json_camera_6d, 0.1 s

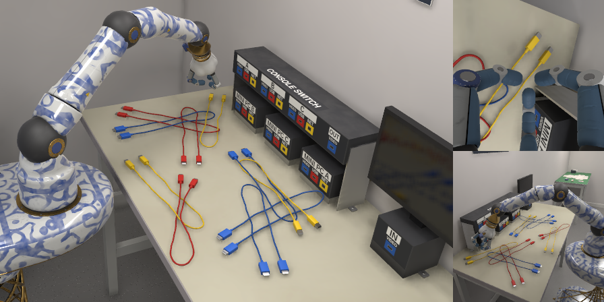R -63 -233 1880, 10 48 87, 98 -22 1, 18, tips 0 -17 133, 15 9 133, -14 9 133. Base. Camera 909, 7 -84 -53
{"arm": {"position": [-0.063, -0.233, 1.880], "rotation": [-0.195, -0.848, 0.493, 0.975, -0.221, 0.006], "gripper": 0.018, "thumb": [0.000, -0.017, 0.133], "index": [0.015, 0.009, 0.133], "middle": [-0.014, 0.009, 0.133]}, "base": [0.000, 0.000, 0.000]}

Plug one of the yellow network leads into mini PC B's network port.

{"arm": {"position": [-0.062, -0.226, 1.892], "rotation": [-0.195, -0.848, 0.493, 0.975, -0.221, 0.006], "gripper": 0.018, "thumb": [0.000, -0.017, 0.133], "index": [0.014, 0.009, 0.133], "middle": [-0.015, 0.009, 0.133]}, "base": [0.000, 0.000, 0.000]}
